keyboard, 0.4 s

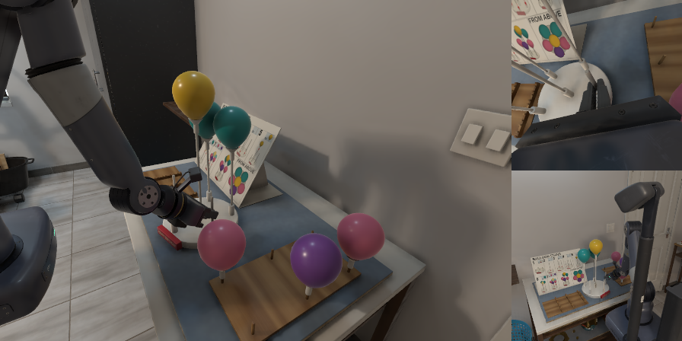R -96 391 522, 51 61 60, 76 1 -65, 6. Base. Camera 1340, 2 45 90, 100 -5 0

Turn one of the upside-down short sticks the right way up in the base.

> f3 s1 x5
